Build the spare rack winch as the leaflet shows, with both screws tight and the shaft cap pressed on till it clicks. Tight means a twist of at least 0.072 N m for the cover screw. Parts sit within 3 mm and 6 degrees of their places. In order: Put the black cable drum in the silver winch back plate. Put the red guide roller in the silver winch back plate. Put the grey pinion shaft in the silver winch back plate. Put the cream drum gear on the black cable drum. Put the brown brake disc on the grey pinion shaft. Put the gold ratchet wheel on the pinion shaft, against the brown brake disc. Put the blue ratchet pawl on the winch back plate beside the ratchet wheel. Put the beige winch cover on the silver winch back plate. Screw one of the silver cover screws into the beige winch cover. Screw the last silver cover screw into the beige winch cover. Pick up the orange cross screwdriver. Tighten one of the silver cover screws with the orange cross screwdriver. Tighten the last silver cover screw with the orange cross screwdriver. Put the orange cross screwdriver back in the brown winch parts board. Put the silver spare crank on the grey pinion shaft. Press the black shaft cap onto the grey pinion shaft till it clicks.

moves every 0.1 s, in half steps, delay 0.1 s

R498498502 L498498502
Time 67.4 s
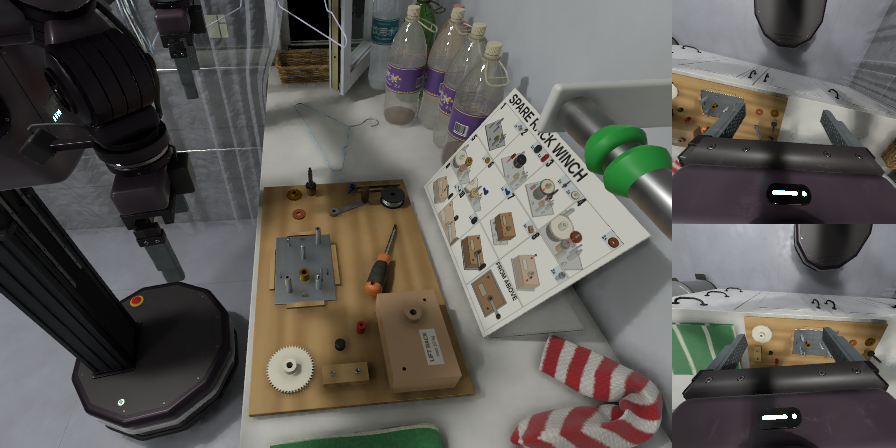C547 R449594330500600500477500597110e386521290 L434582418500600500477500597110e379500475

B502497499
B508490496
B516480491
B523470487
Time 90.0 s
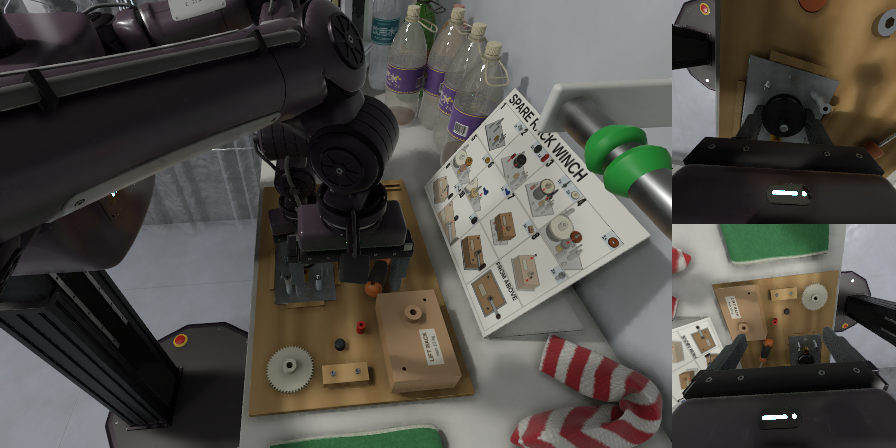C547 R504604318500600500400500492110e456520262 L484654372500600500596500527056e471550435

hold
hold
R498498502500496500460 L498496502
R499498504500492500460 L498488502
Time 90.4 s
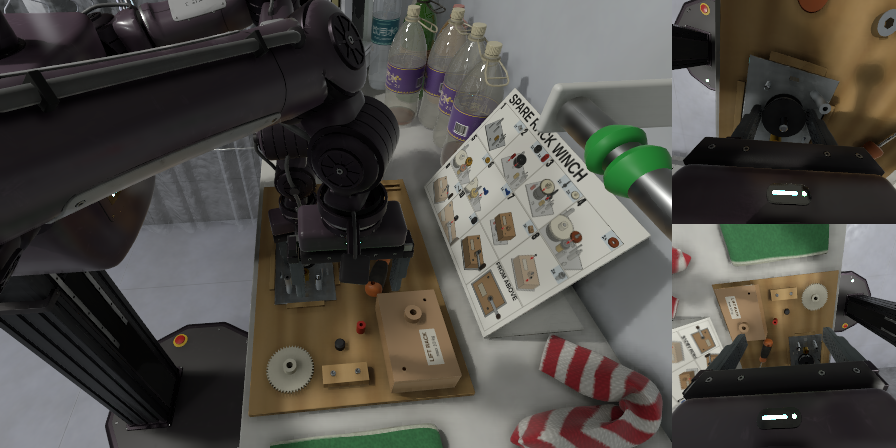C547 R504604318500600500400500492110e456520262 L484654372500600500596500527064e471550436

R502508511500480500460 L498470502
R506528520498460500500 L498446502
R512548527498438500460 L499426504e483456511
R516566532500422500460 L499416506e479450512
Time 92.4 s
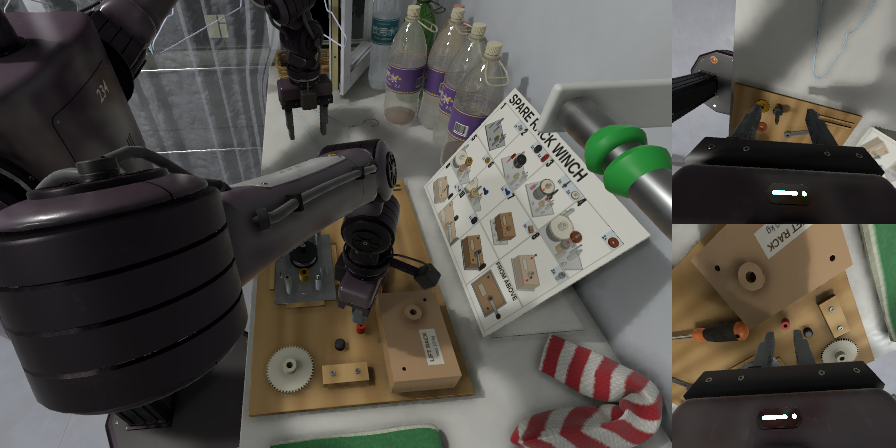C547 R512641332500600500462500407027e475538275 L484623438500600500596500527064e425542480

hold
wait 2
L498498498
R499500496 L499498496
hold
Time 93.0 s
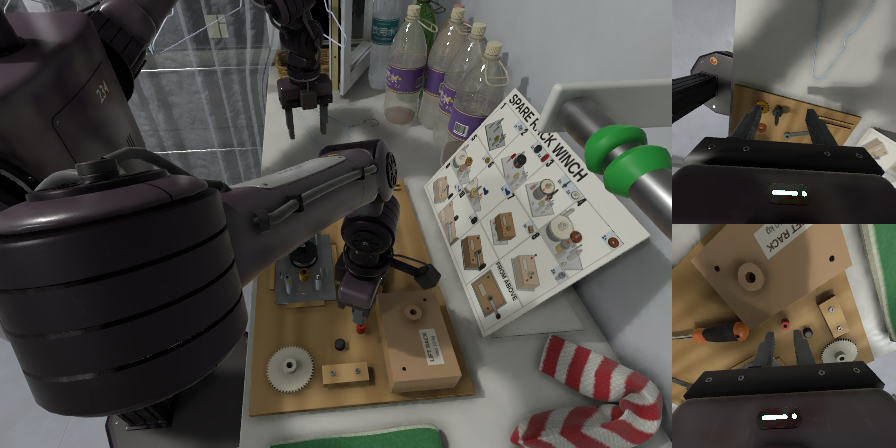C547 R512641331500600500462500407027e475538275 L484623439500600500596500527064e425542480

L499498496
R497498497
hold
R498500498
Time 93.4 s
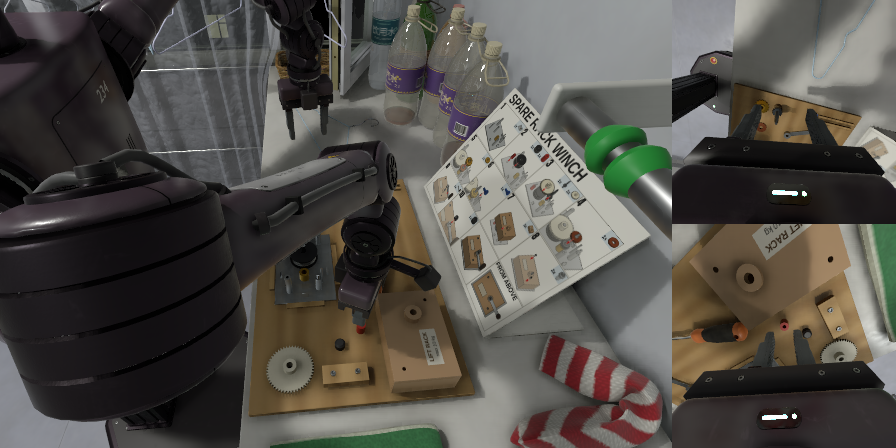C547 R512641331500600500462500407027e475538275 L485623438500600500596500527064e426541480

R498506498
R497514497
R497528497
R498542498502500500500
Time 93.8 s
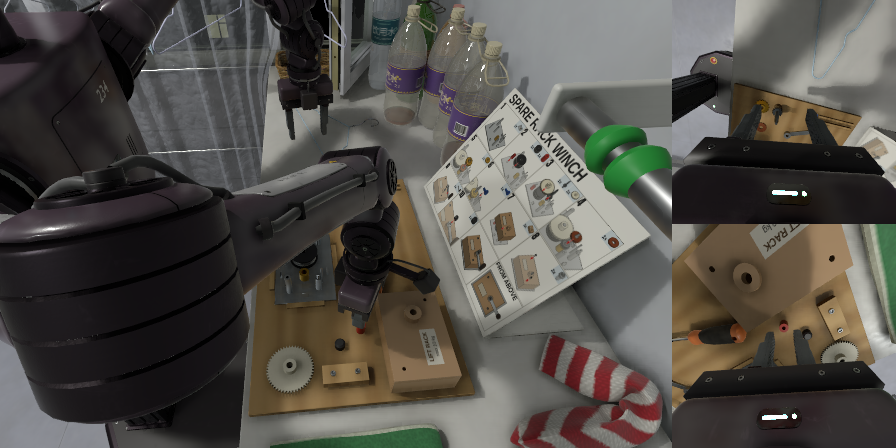C547 R512644331500600500462500407027e475539275 L485623438500600500596500527064e426541480

R498542498e514538503
R498534498e511538498
R497520497e508526502
R497508497500500500473
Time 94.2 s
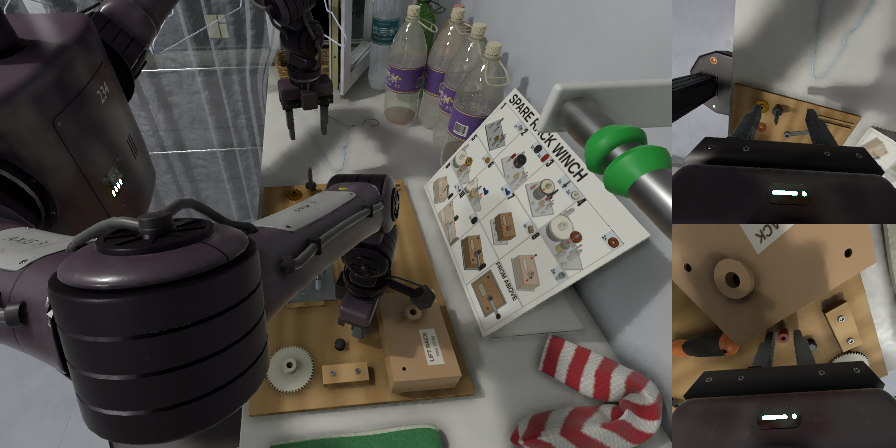C547 R512652331500600500462500407027e477546274 L485623438500600500596500527064e425542480

R498502500
hold
hold
hold
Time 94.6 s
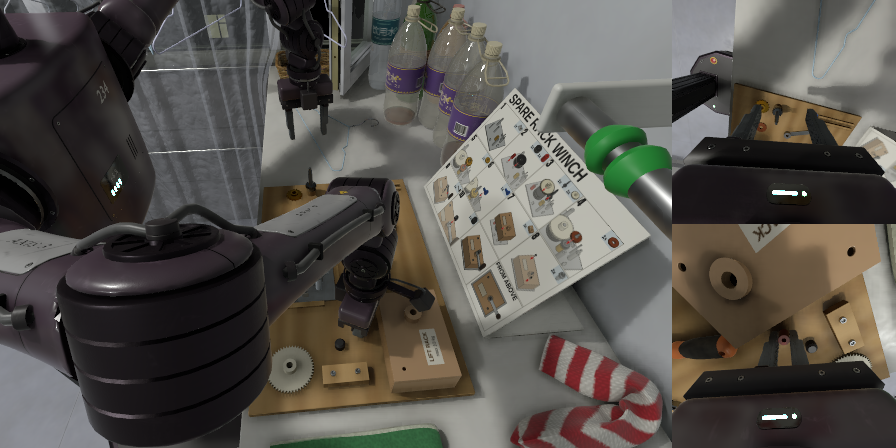C547 R512653331500600500462500407015e478547274 L485623438500600500596500527064e425541480

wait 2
R498492500
R496480499
R493458503500502500500
R489440512500504500500
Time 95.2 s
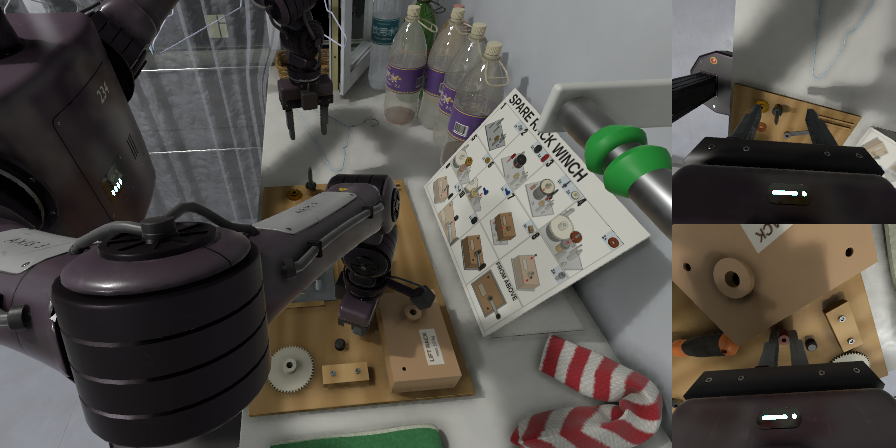C547 R511651331500600500462500407015e477546274 L485623438500600500596500527064e425542480

R473438531500508500500
R457448554500514500500
R443468575500518500500
R431486589500520502500e519496562
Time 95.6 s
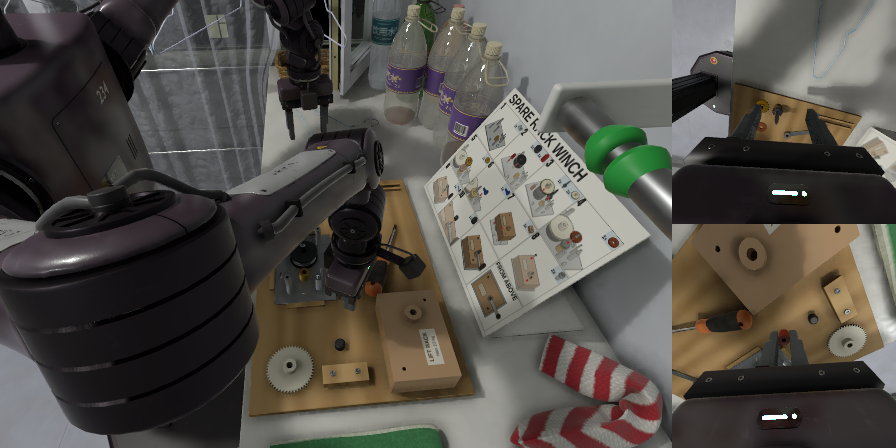C547 R506639338500600500456500410015e476541275 L484623438500600500596500527064e425541480

R428496595500522500500e521500574
R428500597500522500500e520508578
R428506595502522500500e517516582
R431514589502522500500e514522585
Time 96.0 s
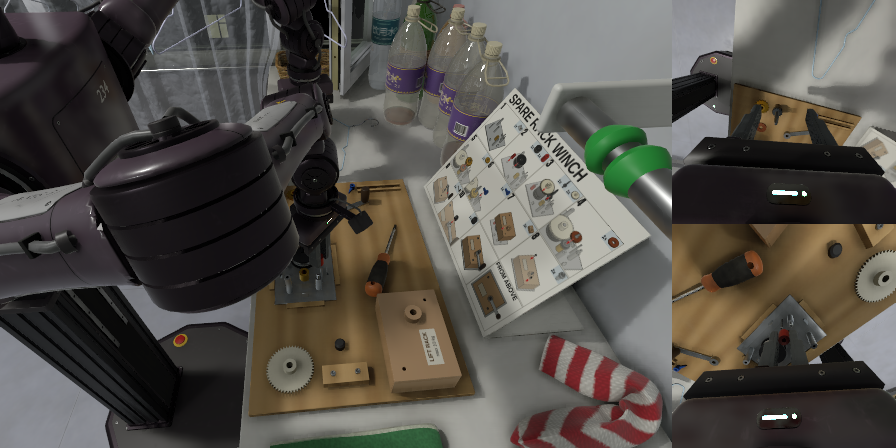C547 R491637359500600500442500418015e480541291 L485623438500600500596500527064e426541480

R440518577500520500500e510522578
R452520561500516500500e504522566
R469516538502510500500e501518541
R484510519
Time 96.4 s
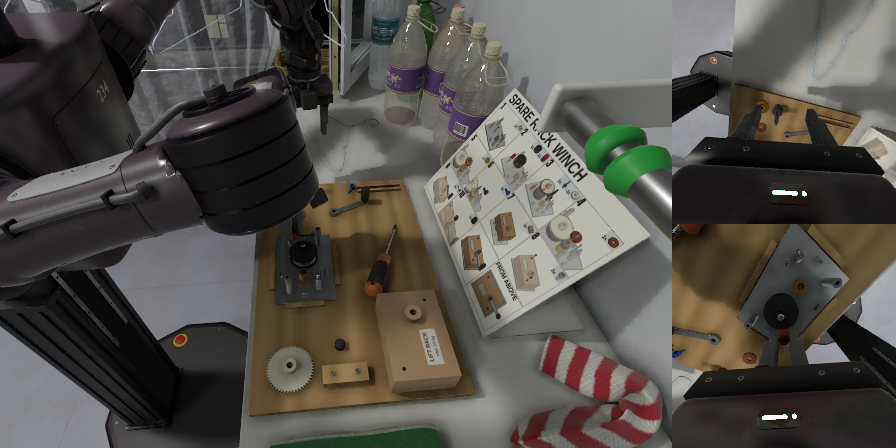C547 R478641377500600500431500428015e482545308 L484623438500600500596500527064e426541480

R490504506502502500500
hold
hold
hold
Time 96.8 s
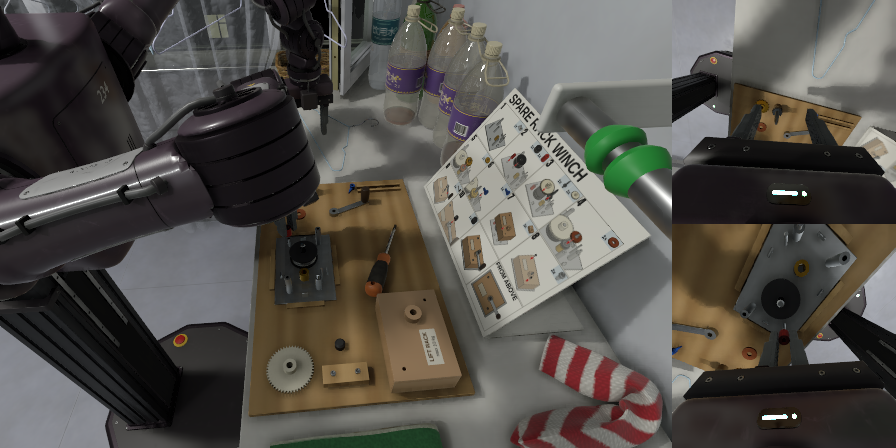C547 R475643380500600501429500430015e482547310 L485623438500600500596500527064e426541480

hold
hold
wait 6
R498500498
R498504498
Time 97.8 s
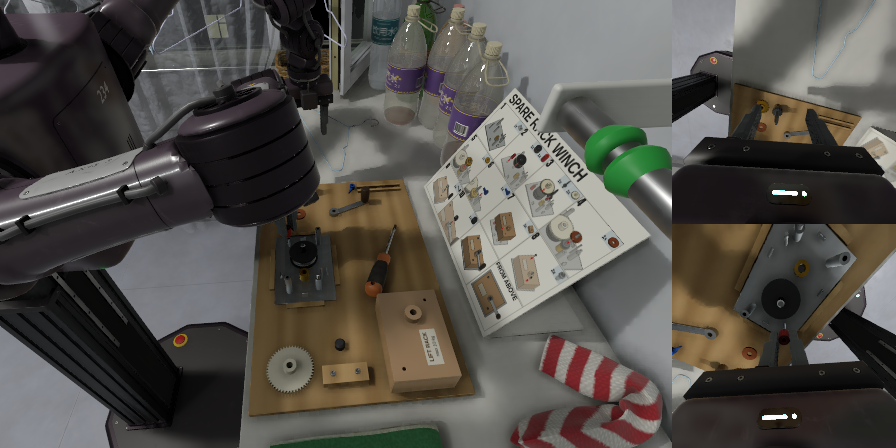C547 R476643380500600500429500430015e482547310 L485623438500600500596500527064e426541480

R498508500
R498508500
R498508498498500498500
R498510498
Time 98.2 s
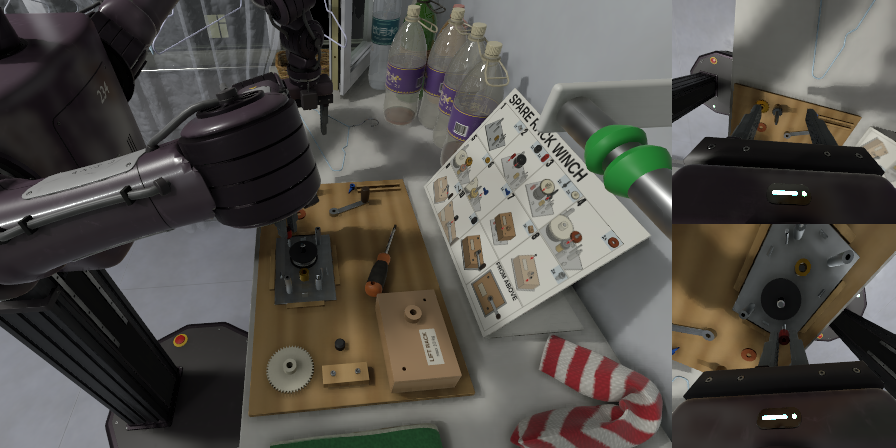C547 R476644380499600500429500430015e483547311 L485623438500600500596500527064e426541480

R497510497
R497510497
R498510498
R498510498
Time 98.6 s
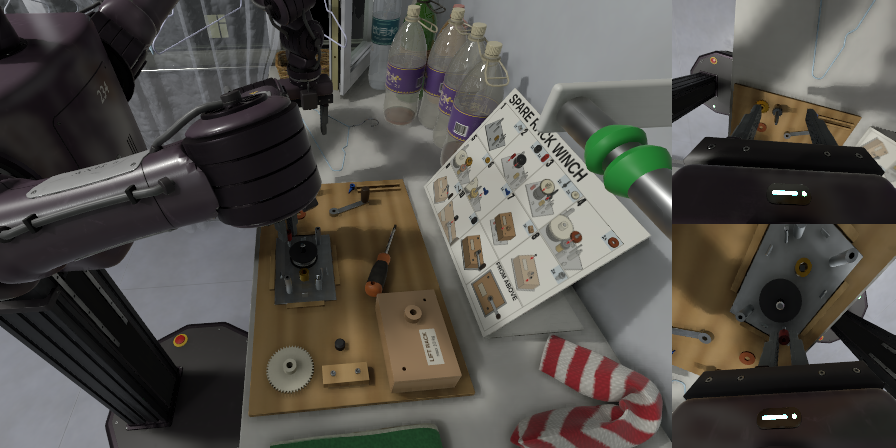C547 R475647380500600500429500430015e483549312 L485623438500600500596500527064e426541480

R498510498
R498510498
R498508498
R498508498
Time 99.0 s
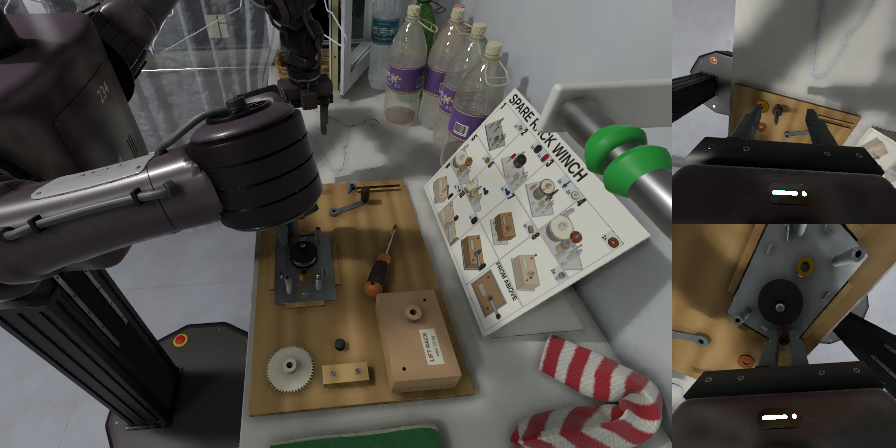C547 R476649380500600500429500430015e483550312 L485623438500600500596500527064e426541480

R498510498
R498510498
R498506498
R498504498
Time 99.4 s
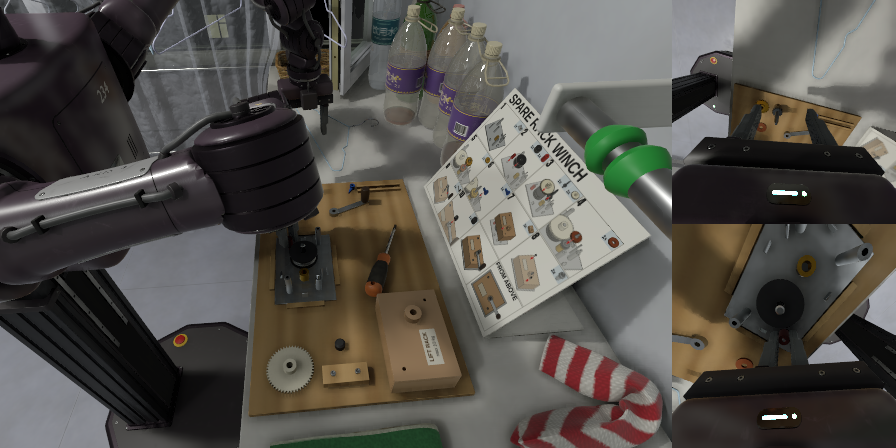C547 R476651380500600500429500430015e483552313 L485623438500600500596500527064e426541480

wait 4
R498500498500500500514
R498500498500500500507
hold
hold
